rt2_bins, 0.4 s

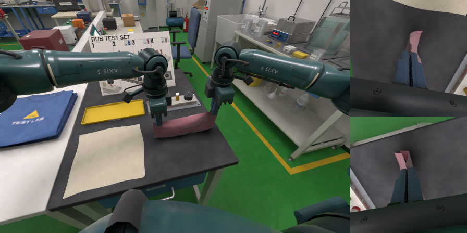R 468 -264 917, 0 0 -100, -100 3 0, 2. L 465 -55 917, 0 0 -100, 100 -3 0, 2. Base. Camera 109 -21 1281, 70 -18 -69, -25 -97 0

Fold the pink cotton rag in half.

0 76 128 89 128 129 131 248 77 129 89 128 127 131 255 128 128 128
